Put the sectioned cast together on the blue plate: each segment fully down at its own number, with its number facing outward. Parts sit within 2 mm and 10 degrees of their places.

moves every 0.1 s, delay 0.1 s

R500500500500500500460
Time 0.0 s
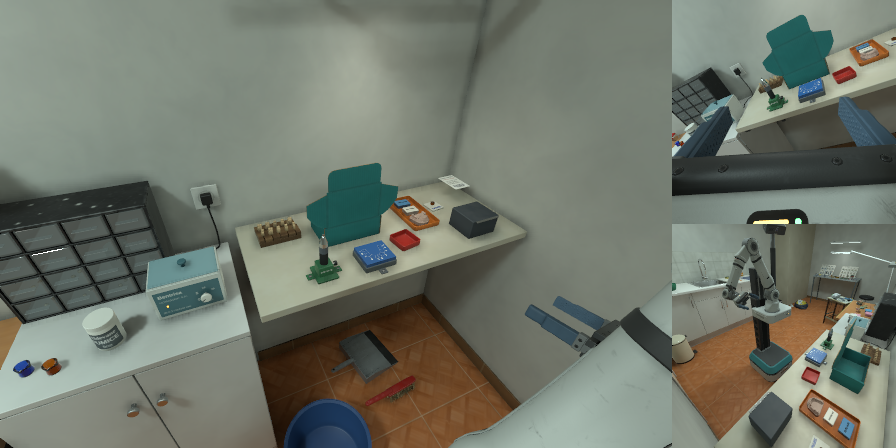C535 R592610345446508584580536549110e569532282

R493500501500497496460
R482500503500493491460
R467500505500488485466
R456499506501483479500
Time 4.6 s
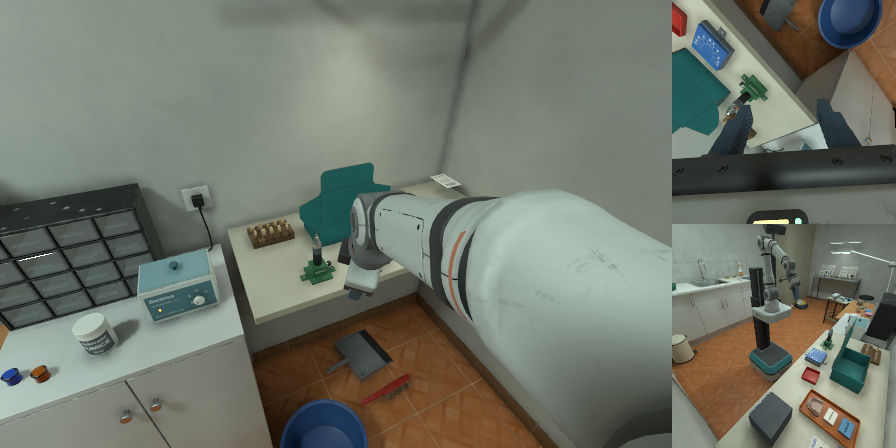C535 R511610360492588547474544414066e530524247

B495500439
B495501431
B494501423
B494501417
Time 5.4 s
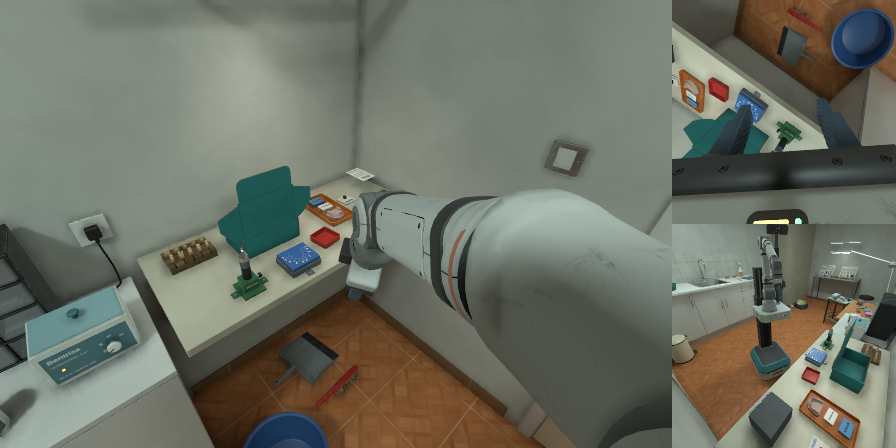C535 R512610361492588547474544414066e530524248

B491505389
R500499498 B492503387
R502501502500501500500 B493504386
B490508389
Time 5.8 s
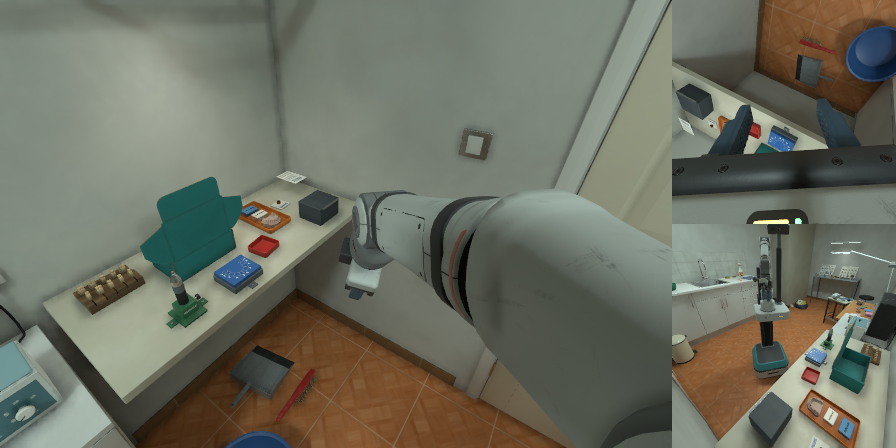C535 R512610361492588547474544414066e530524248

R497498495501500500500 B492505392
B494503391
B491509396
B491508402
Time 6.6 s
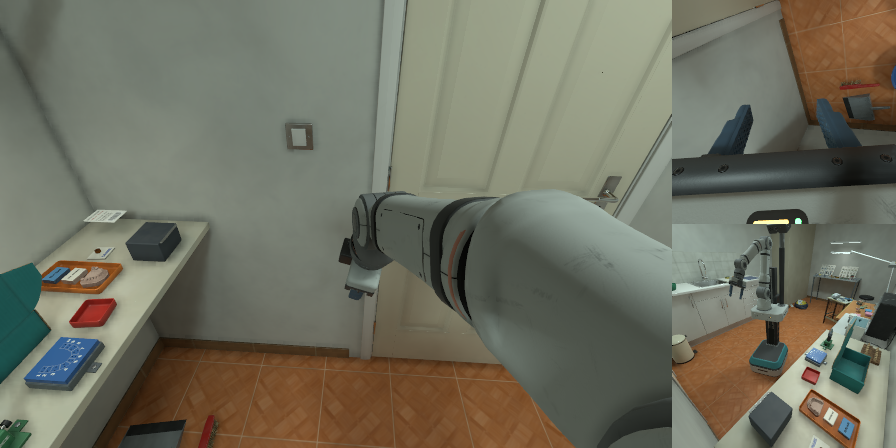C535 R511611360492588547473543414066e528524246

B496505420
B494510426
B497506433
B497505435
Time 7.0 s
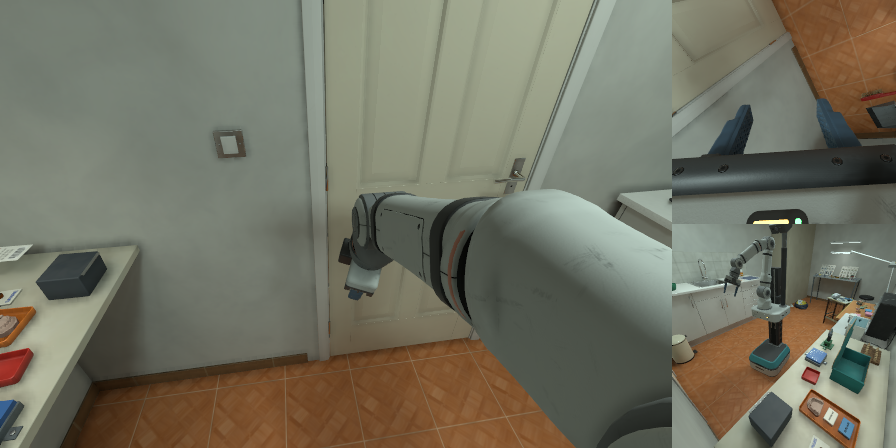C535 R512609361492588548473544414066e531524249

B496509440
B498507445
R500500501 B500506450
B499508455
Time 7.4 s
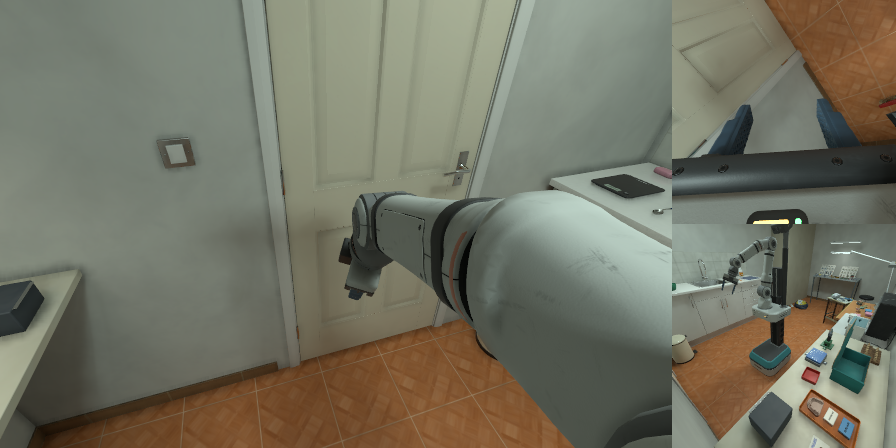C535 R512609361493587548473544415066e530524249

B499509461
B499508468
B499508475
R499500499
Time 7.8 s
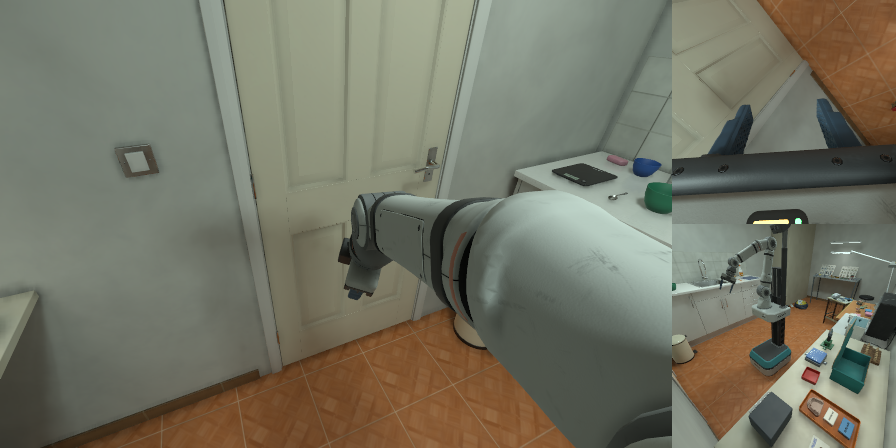C535 R511610361492588547473544414066e529524247

hold
hold
R499500501500499500500
hold
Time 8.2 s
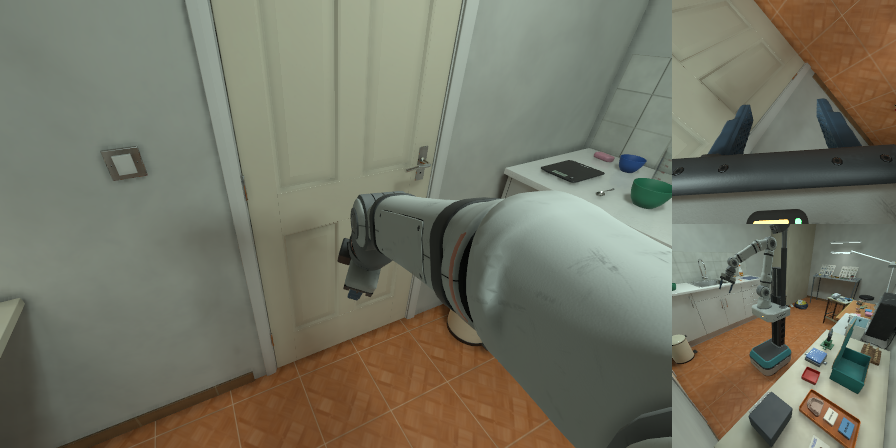C535 R511610360492588547473544414066e529524247

R500500500500500500500
hold
R500500500
hold
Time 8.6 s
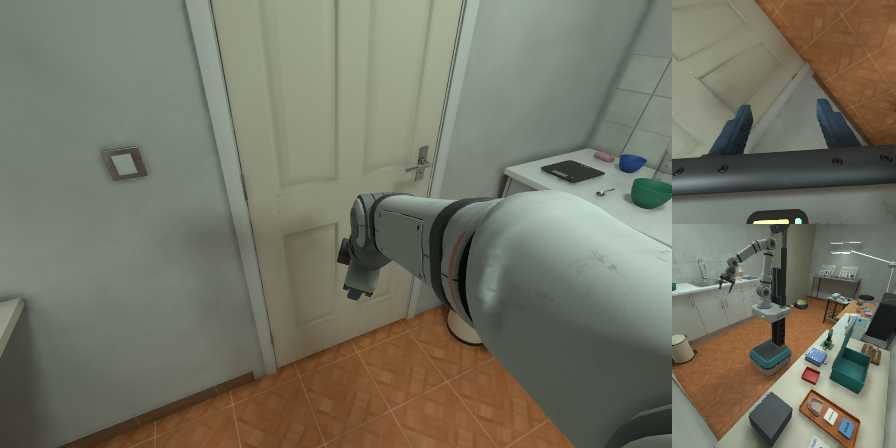C535 R511610361492588547474544414066e530524248

hold
B500500500
B503500500
B508500500
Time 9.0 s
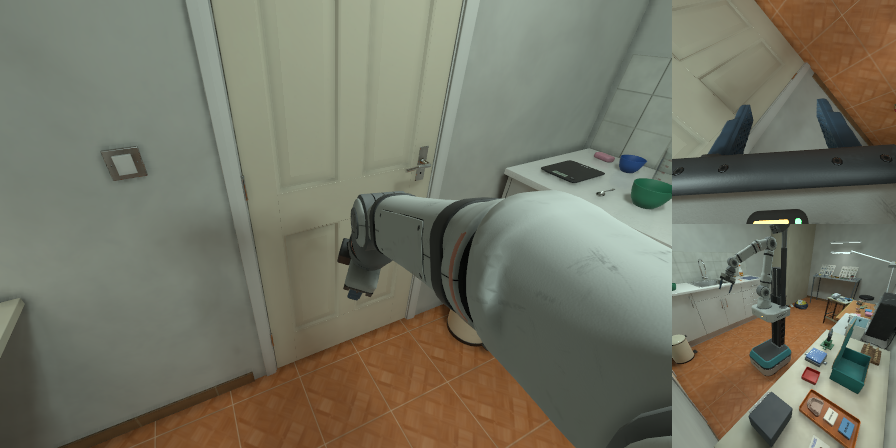C535 R511610361492588547474544414066e530524247

B515500500
B523500501
B530500501
B537500500
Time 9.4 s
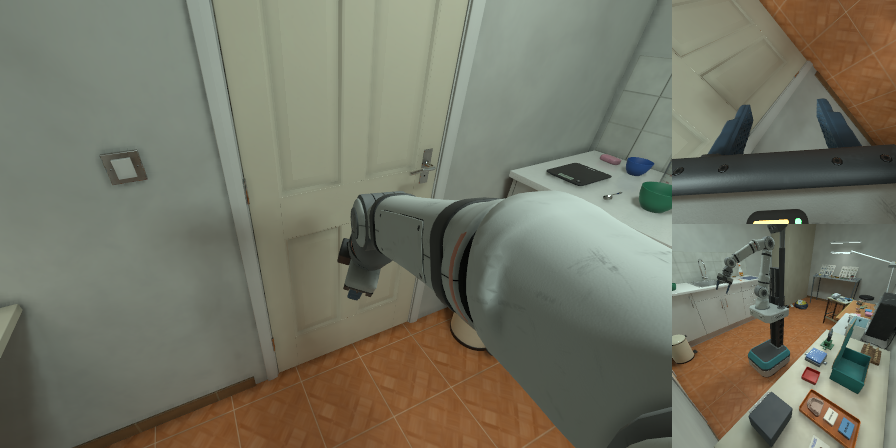C535 R511610361492588548474544414066e530524246

B543499499
B548499499
B551499500
B554499501
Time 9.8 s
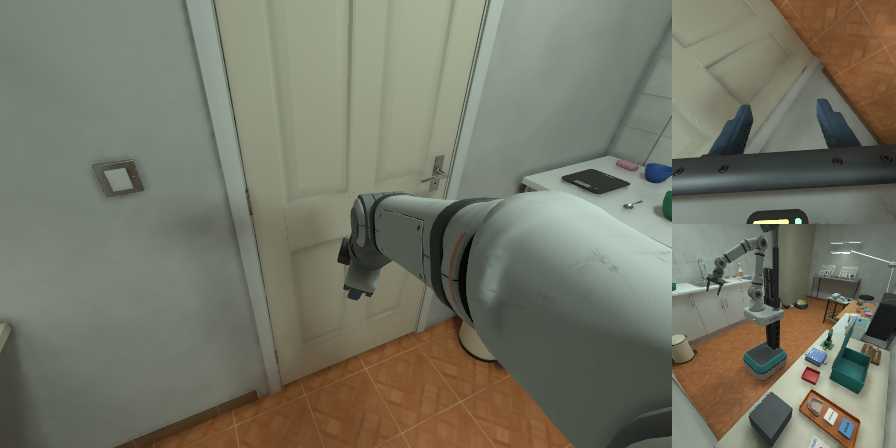C535 R511610361492588547474544414066e531524245

B555499501
B555499502
B554499502
B552500503
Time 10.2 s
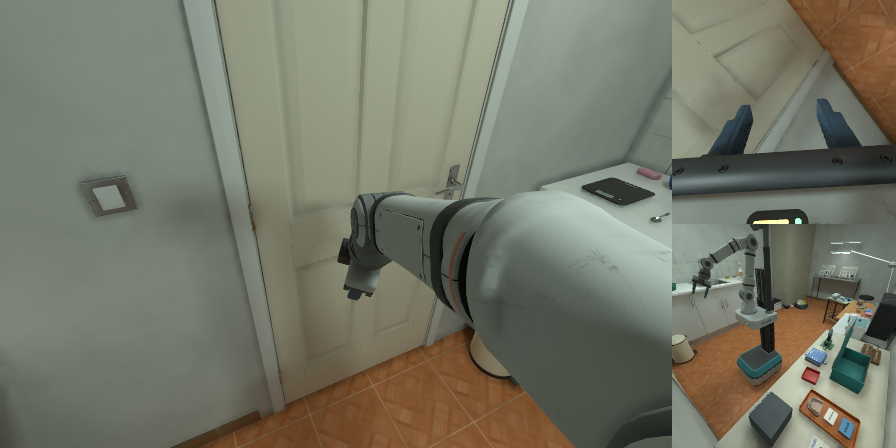C535 R511610361492588547474544414066e531524245

B549500503
B544500503
B539500503
B533500503
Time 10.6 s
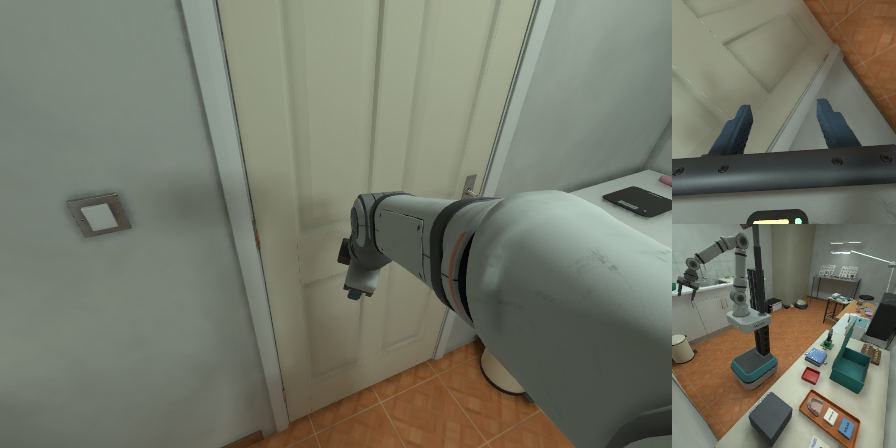C535 R511610360492588547474544414066e530524245

B525500503
B517500502
B510500501
B504500502
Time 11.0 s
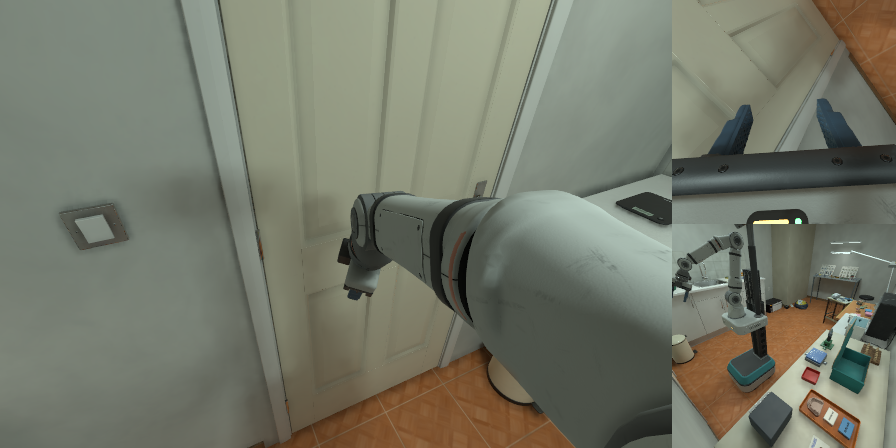C535 R511610361492588547474544414066e530524247

B502500507
B503500514
B506500523
B508500532
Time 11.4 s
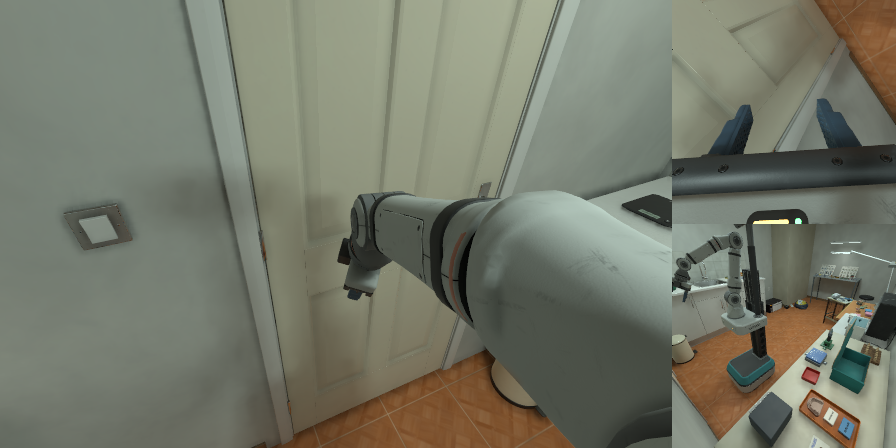C535 R511610361492588547474544414066e530524247

R499500500 B510500542
B512500550
B514500559
B516500567
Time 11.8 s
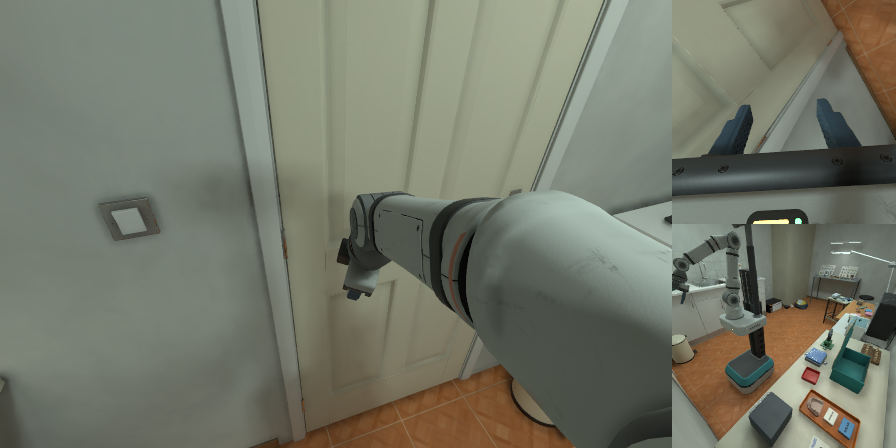C535 R511610361492588547474544414066e530524247

R500500500 B517501576
B519501585
R499500500 B520501591
B521501598
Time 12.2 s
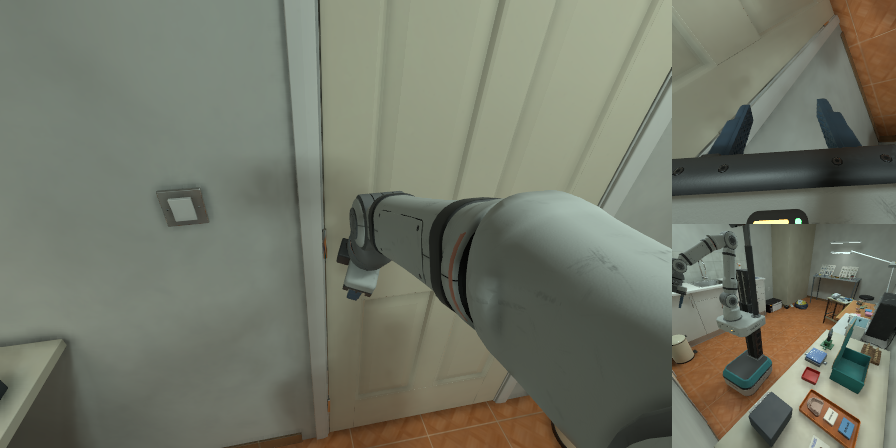C535 R511610361492588547474544414066e530524247

B522502606
B524502612
R499500500500499500500 B525503616
B525503620
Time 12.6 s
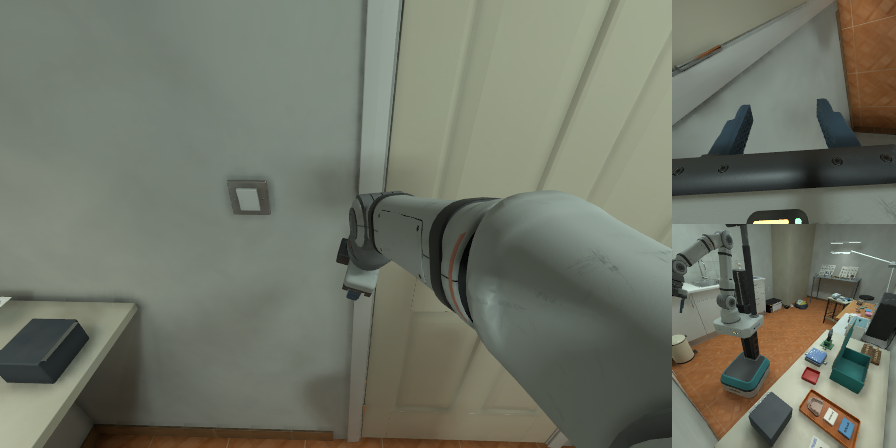C535 R511610360492588547474544414066e530525246

B525503623
B526505624
B527505622
B524502619
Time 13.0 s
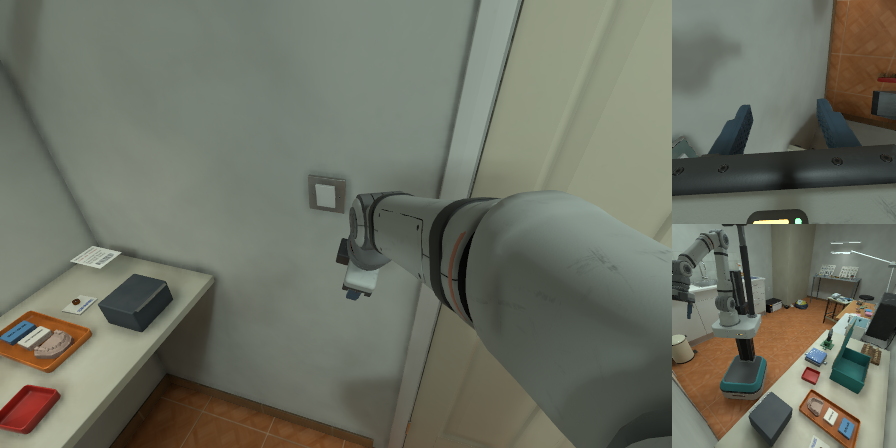C535 R511610360492588547474544414066e531524246

B525505619
B527508614
B523502602
B523503603
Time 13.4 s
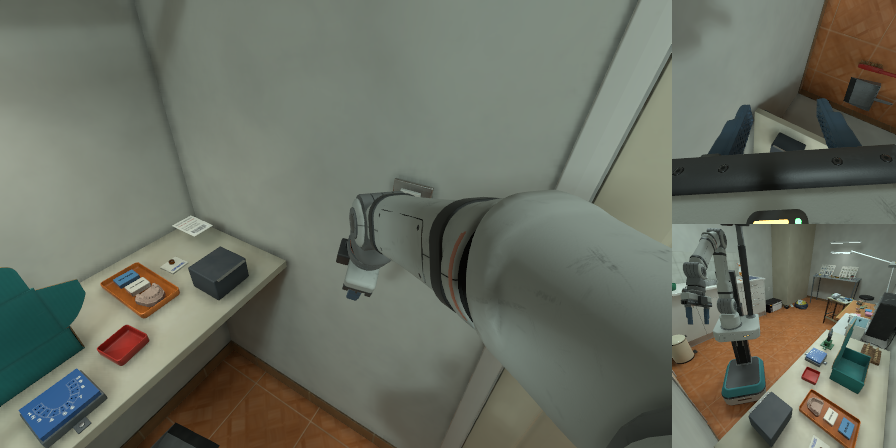C535 R512610360493588547474544414066e532524245

B526508593
R490503504 B522502578
B519500578
B518504575
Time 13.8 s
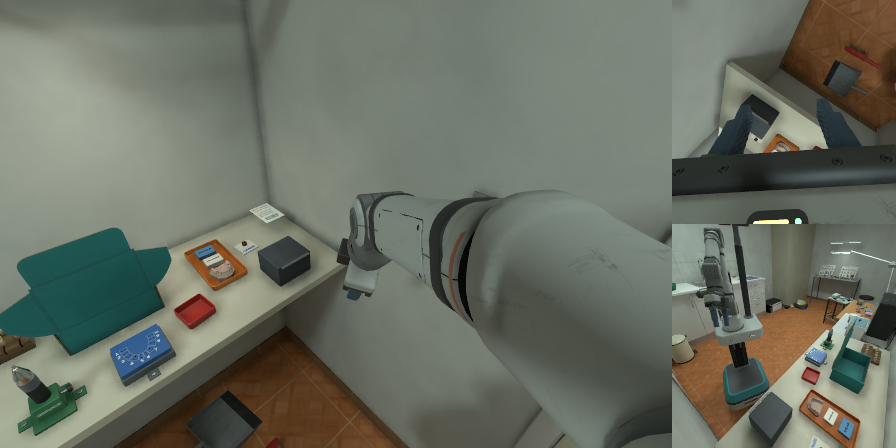C535 R510610360492588547474544414066e529525247

R492502503 B514502571
R503500499500501500500 B512501567
B513505558
R493502503 B511504549
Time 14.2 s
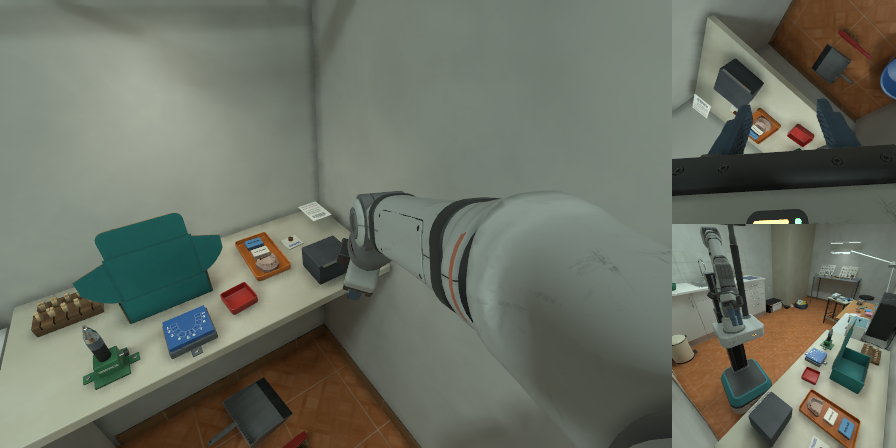C535 R510609361491588548474544414066e528525248

B508501541
B508503535
B507504527
R499501501 B504502519
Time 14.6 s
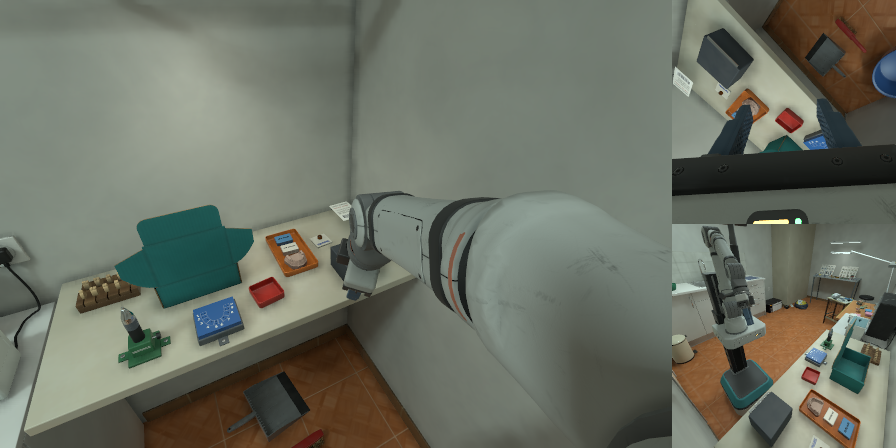C535 R511610360492588547474544414066e530524247

B501503512
hold
hold
R501500501
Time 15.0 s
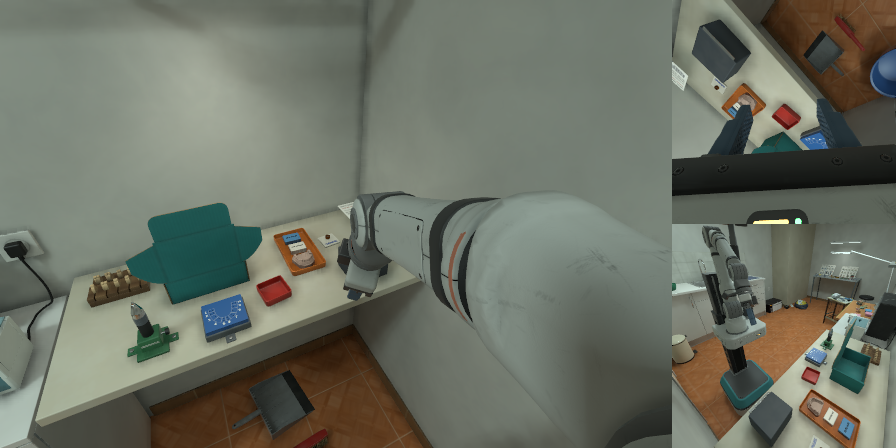C535 R511610361492588547474544414066e530524248

hold
hold
B500500500
B502500505
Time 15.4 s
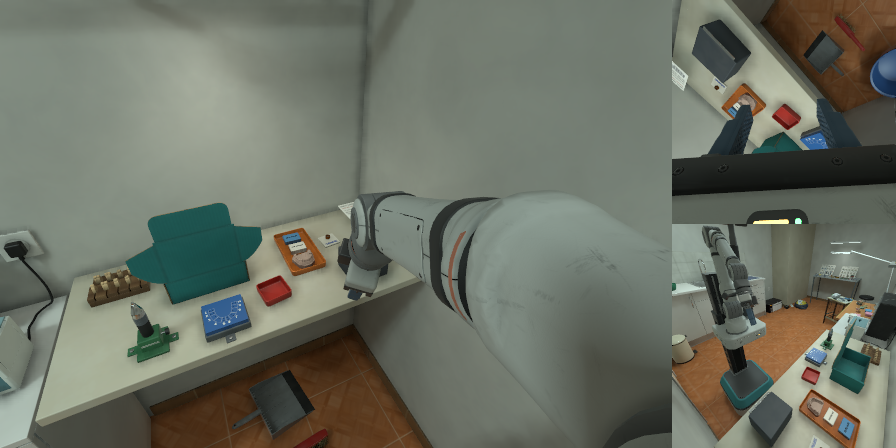C535 R511610361492588547474544414066e530524248

B505500514
B508500526
B512500538
R499500500 B515500552
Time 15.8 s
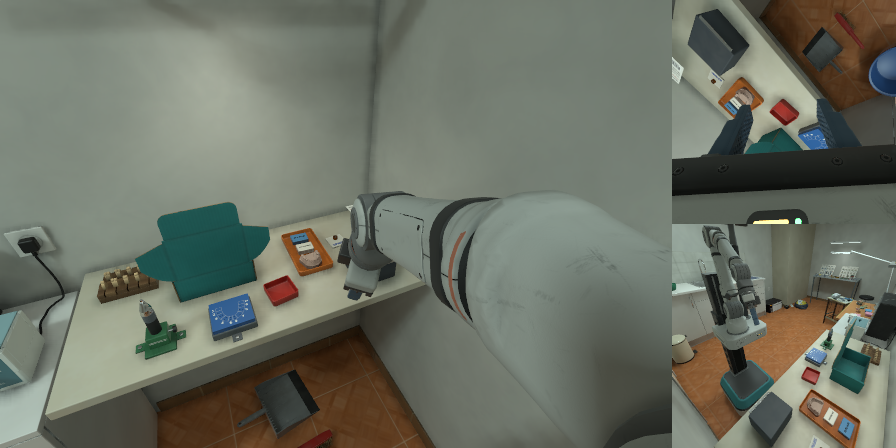C535 R511610361492588547474544414066e530524247

B519500563
B521500574
B524500584
R499500500 B525501593
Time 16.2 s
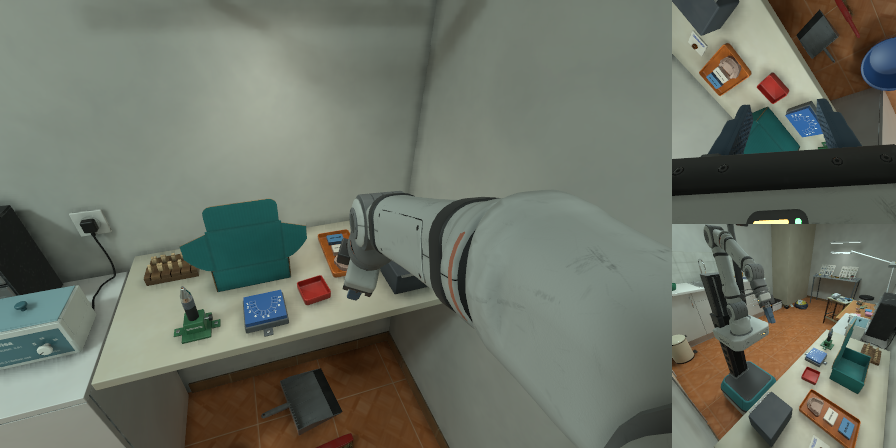C535 R511610361492588547474544414066e530524246

B527501602
B527501608
B527502612
R500500499500499500500 B528503615
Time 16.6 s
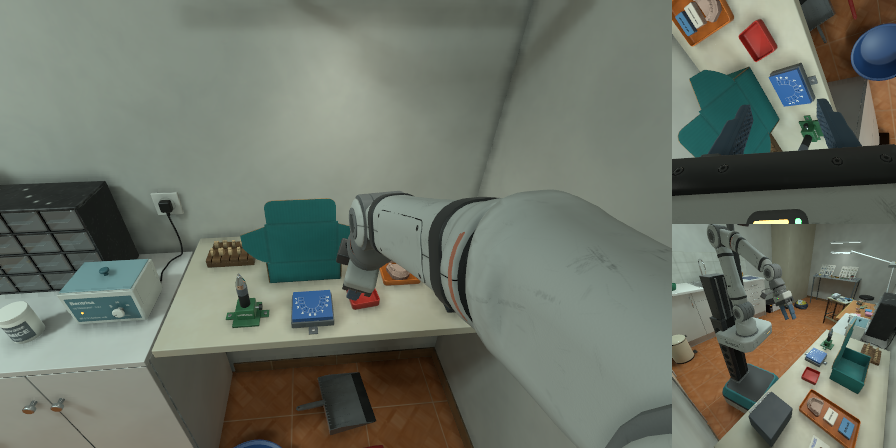C535 R511610361492588547474544414066e530524246

B526503611
B523502607
B524505600
B523506587
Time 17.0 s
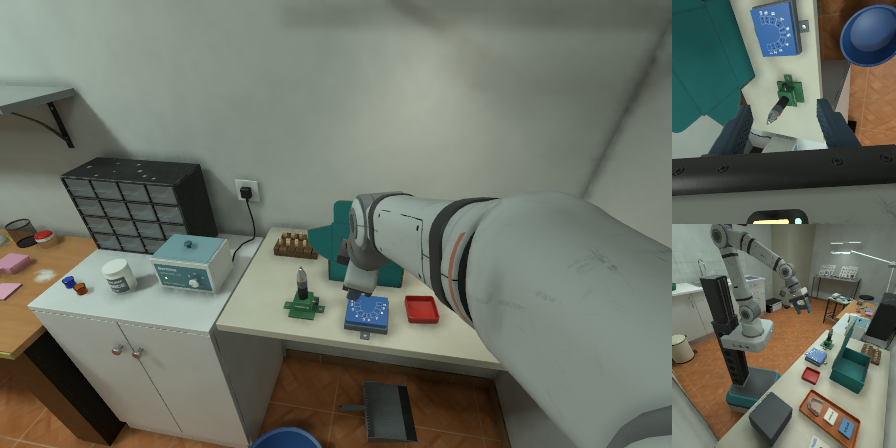C535 R510610361491588547474544414066e529525247

R498501502 B517502571
B515504562
B514506546
B508503530
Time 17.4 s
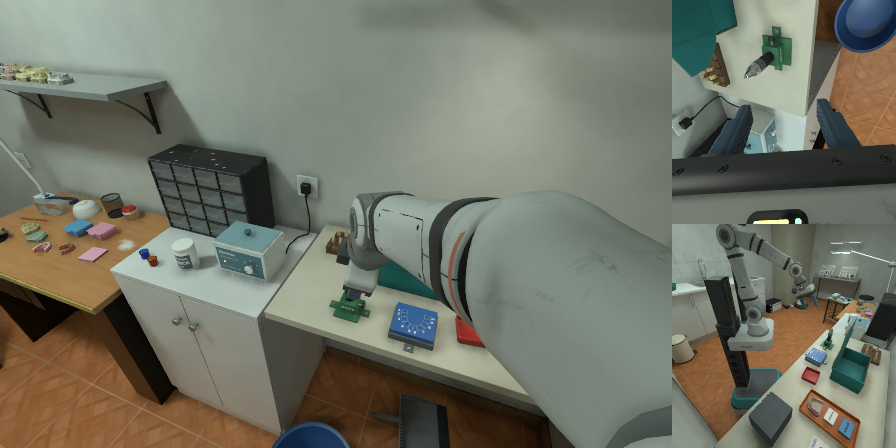C535 R511610360492588547475544414066e530524247

R506499499500501501500 B504503521
hold
R498501501
hold
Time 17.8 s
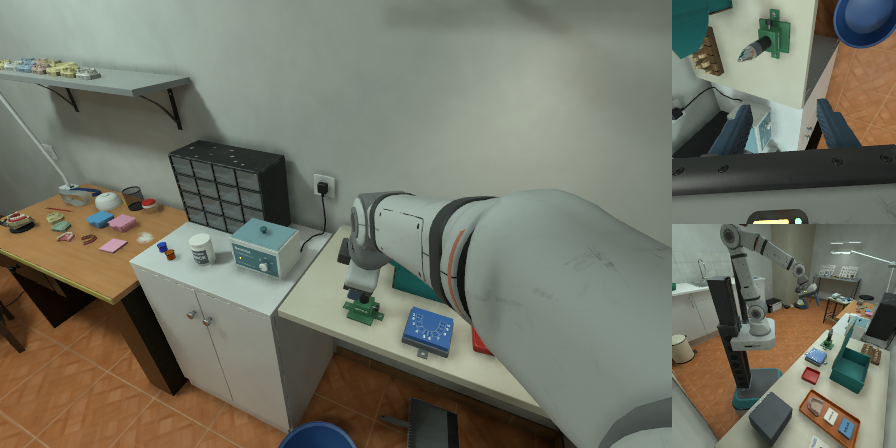C535 R511610361492588547474544414066e530524248

hold
hold
hold
hold
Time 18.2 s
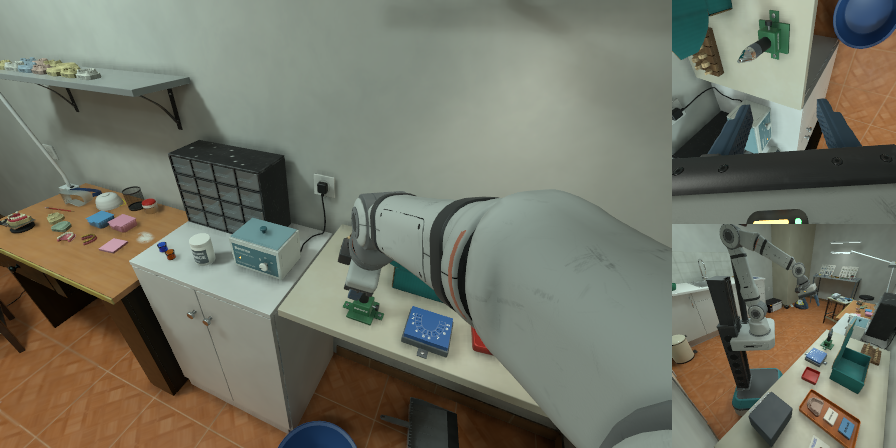C535 R511610361492588547474544414066e530524248

hold
hold
hold
R498503510499500500500 B500500500
R495507521
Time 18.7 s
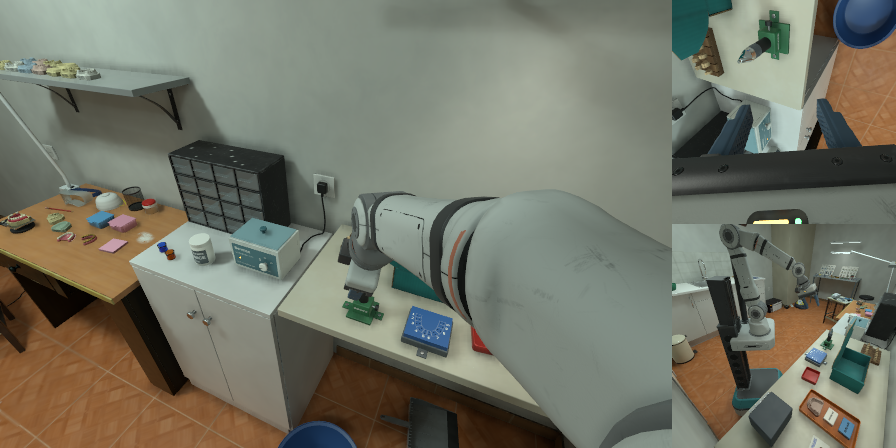C535 R511610361492588547474544414066e529524248

R492512533498501500500
R491514539497501499500
R491516544496501499500
R491517547496502500500
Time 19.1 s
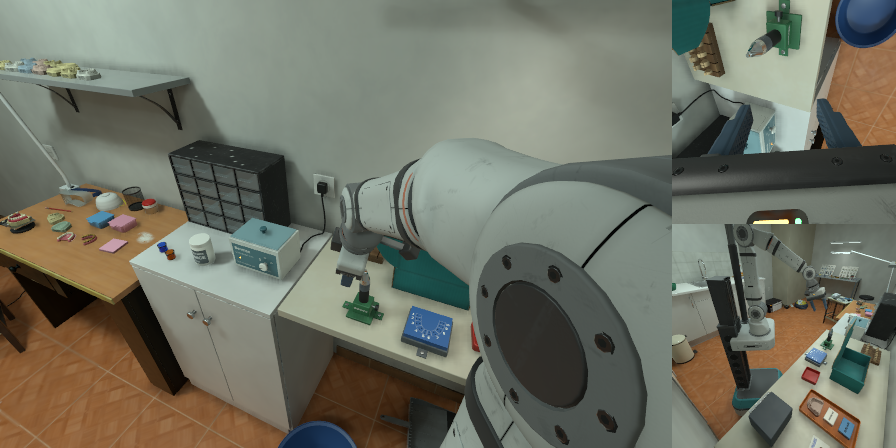C535 R508615376493590543473540413066e527522265

R492517548496502500500
R492517548497501499500
R493517548497501499500
R494517548496502500500
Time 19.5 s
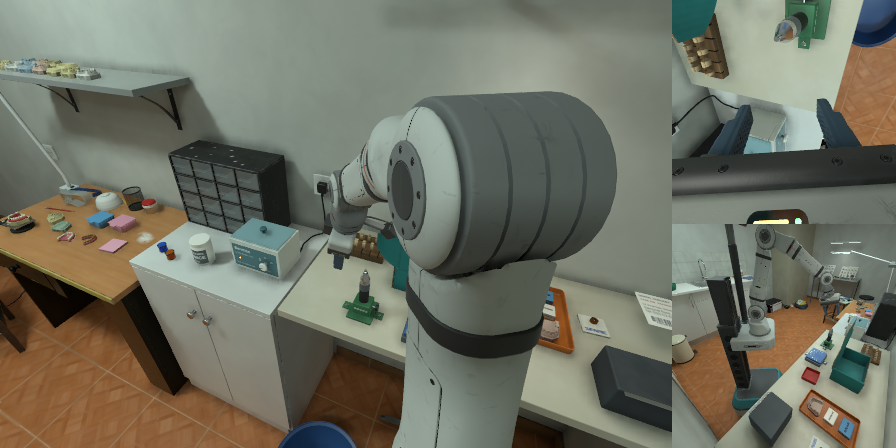C535 R504623396495592538471535411066e522524291

R496517548495502500500
R498517548495502499500
R500517548496502499500
R501518548495502500500
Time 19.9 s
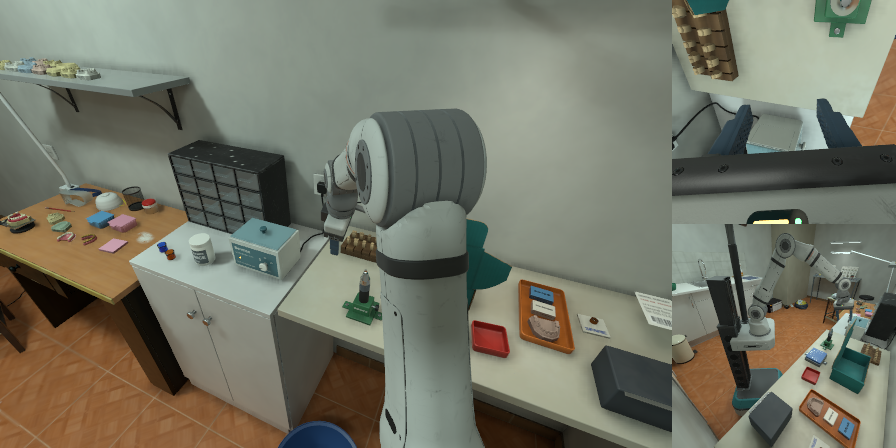C535 R503630417497595530469528409066e519532315

R504519547494502500500
R507519547494502499500
R512518545494503499500
R517518543493503500500
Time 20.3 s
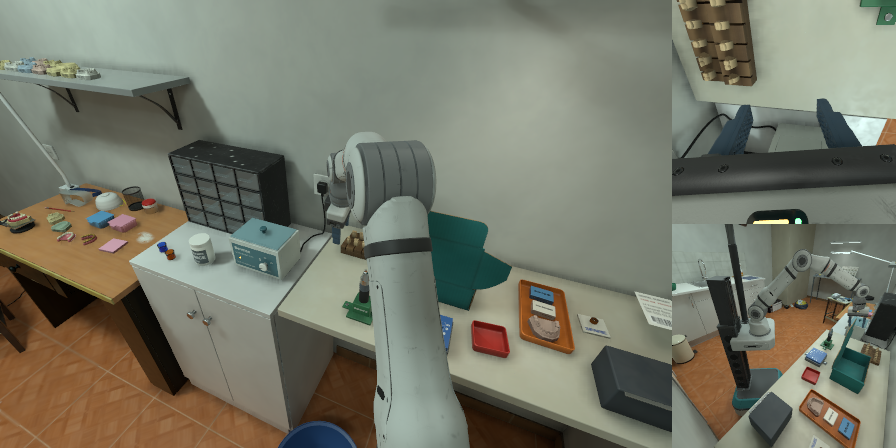C535 R505639438499598521466519408066e517547337

R524517540492503500500
R531516535491504499500
R538514526491504499500
R541512517492503500500
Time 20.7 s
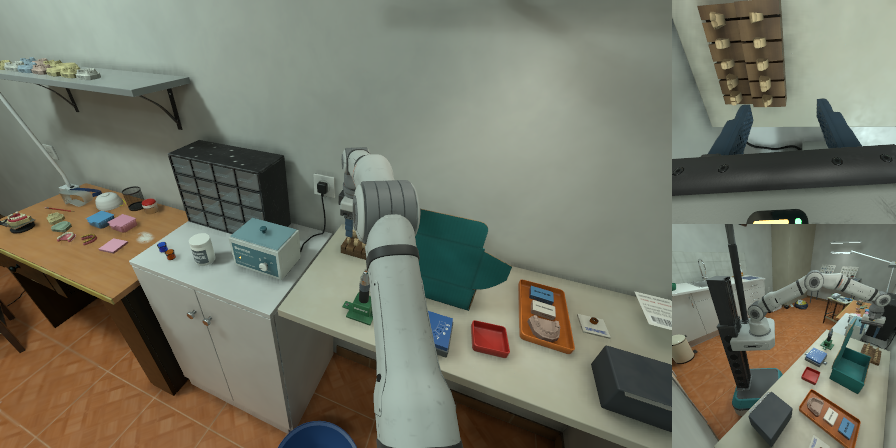C535 R516646454500600507461507408066e521570356

R531514509495502500500
R517518503497501500500
R506517500
R502514500
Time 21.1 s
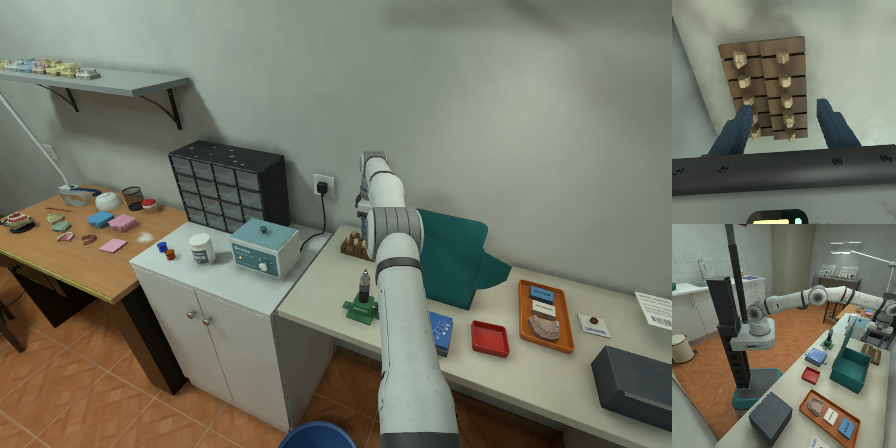C535 R528653457500600500459499409066e527587365

R500507500
hold
hold
hold
hold
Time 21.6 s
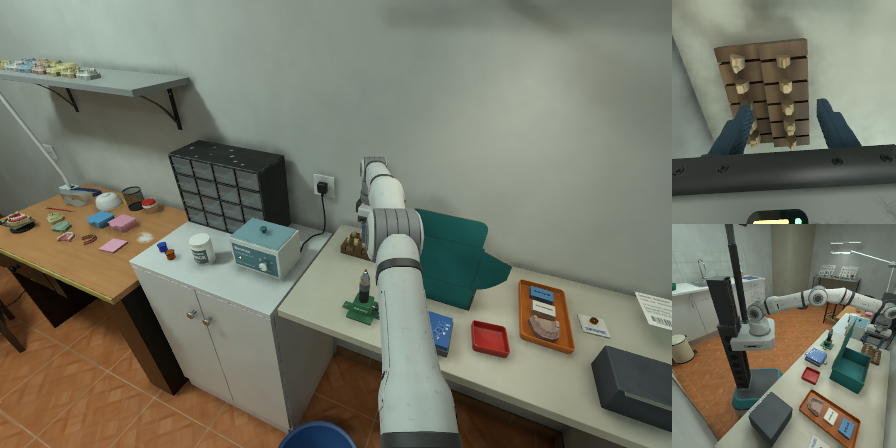C535 R528656457500600500459500409066e527588365

hold
R499508498501500499500
R497517497
R497522497
R499523499
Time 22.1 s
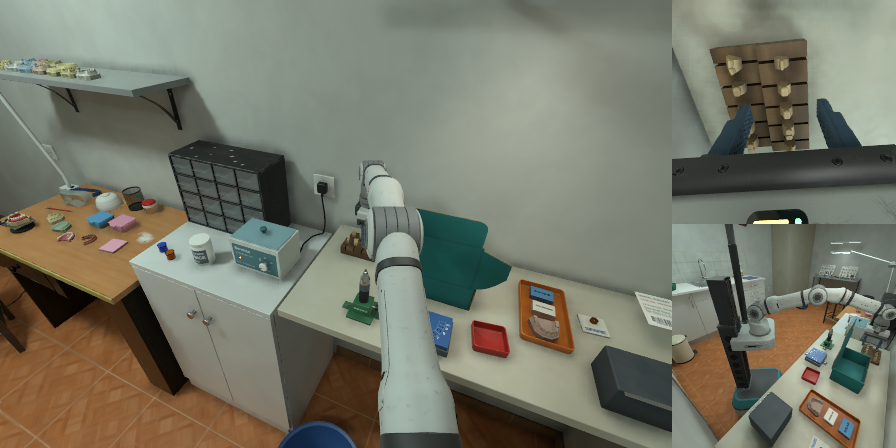C535 R527660457501600501459501409066e527587365

R501520500
R500513500
R500507500
R500504500
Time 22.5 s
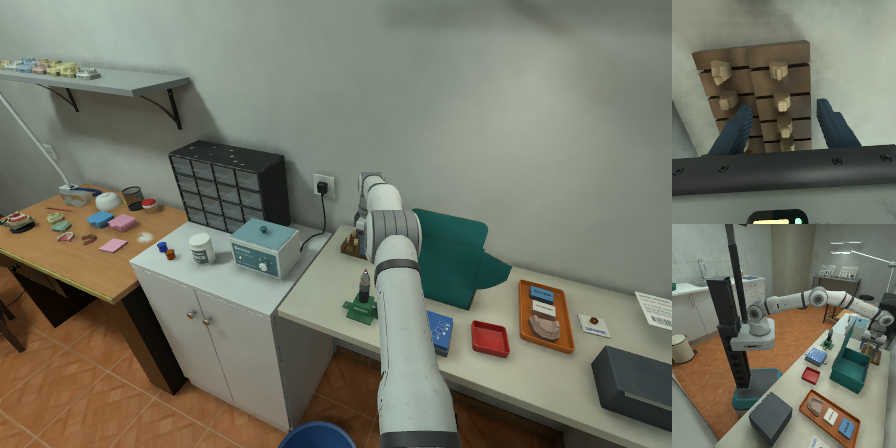C535 R527668457501600501459501409066e527589365

hold
hold
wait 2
R500500499500500500492
hold
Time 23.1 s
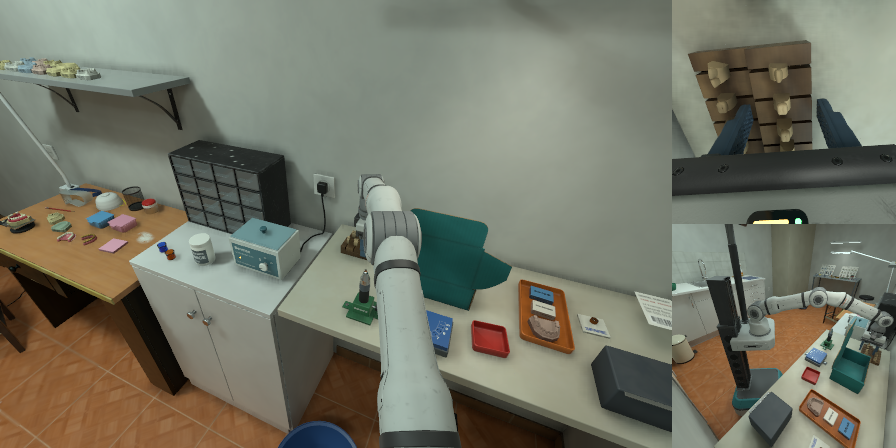C535 R527669457501600501459501409066e527590366

R500499500
R500499500500500500492
R500500500500500500492
hold
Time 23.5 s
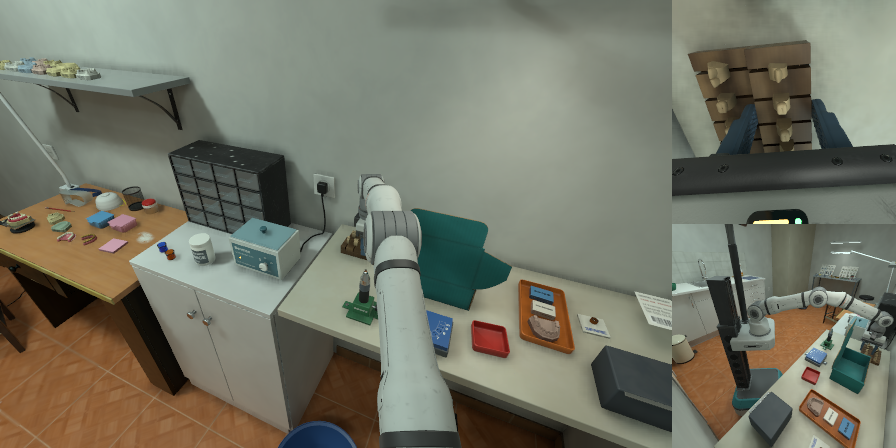C535 R527669457501600501459501409055e527589366

R499500499500501500500
R493500498500506500492
R485500497500511500500
R479500497501515500500
R478500496501517500500
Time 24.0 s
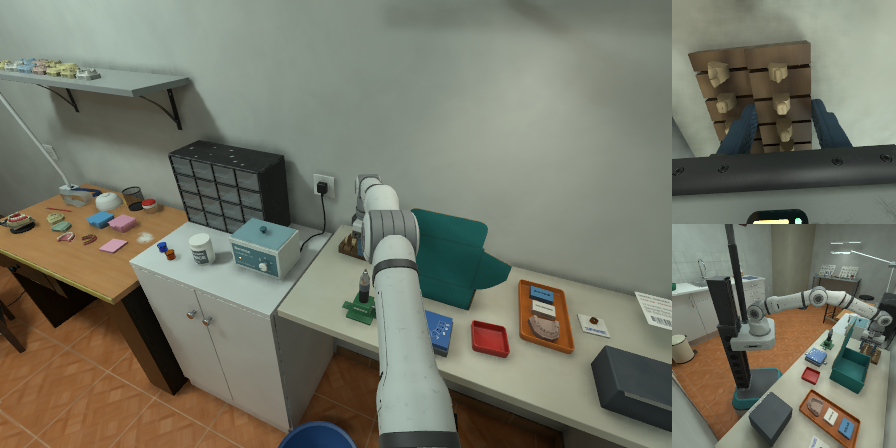C535 R524669456501600501452501413055e525589365

R477500495500519500500
R478500494500519500500
R480500494500519500500
R480500493500519500500
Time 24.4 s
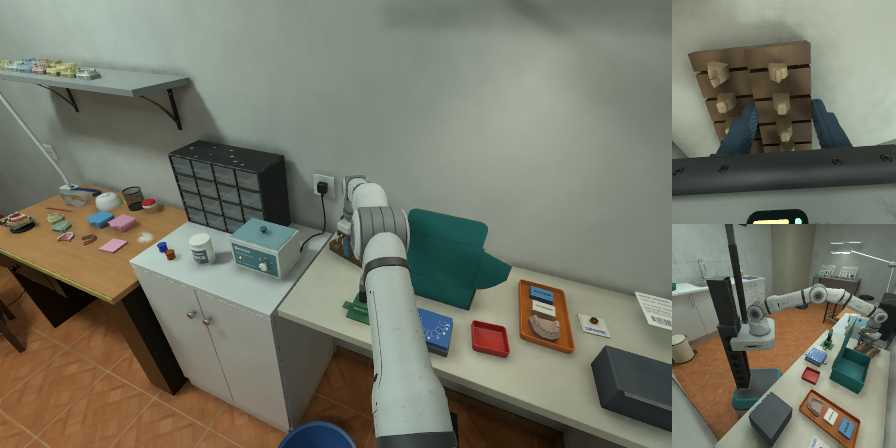C535 R514669454501600500430501429055e520586364

R481500493501519500500
R483500492501519500500
R484500492500519500500
R485500492500519500500
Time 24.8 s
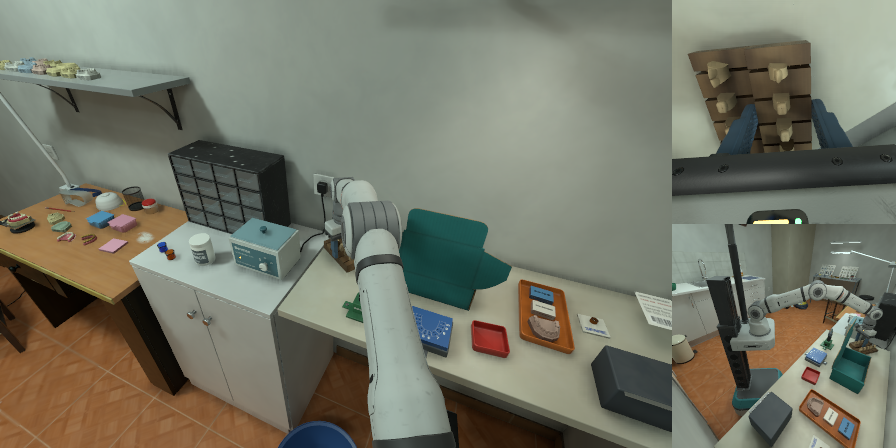C535 R506669451501600501412501452055e516582362

R486500490500518499500
R487500489500518500500
R489500489500519500500
R490500488500519500500
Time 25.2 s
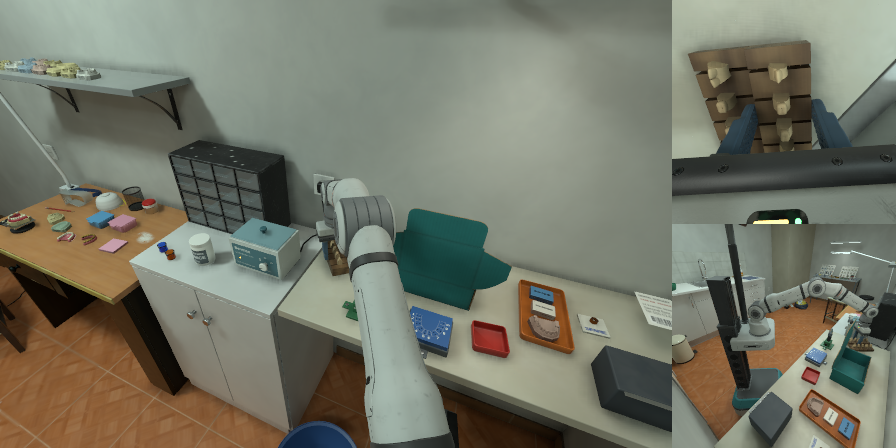C535 R500669447501600500402501478055e513579360

R491500487500519500500
R491500486500519500500
R492500485499519500500
R492500484499519500500
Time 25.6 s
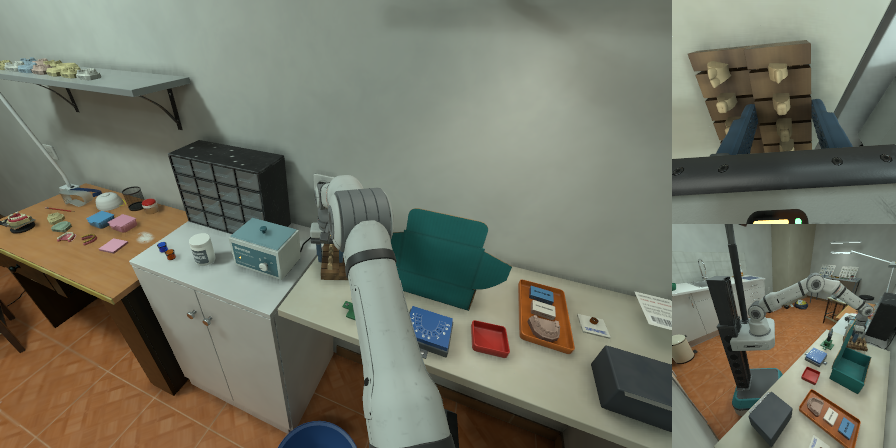C535 R496669441501600500400501507055e511573357

R492500482500519500500
R491500481500519500500
R490500480499518500500
R489500480499518500500
